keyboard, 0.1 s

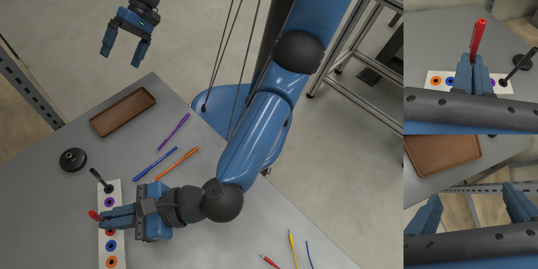R -224 544 559, -45 64 -62, -57 -74 -36, 94. L -175 521 110, -93 35 -8, -9 0 100, 7. Camera 651, 0 87 50, 100 0 0

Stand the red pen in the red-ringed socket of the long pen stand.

L> a2 f1 x2
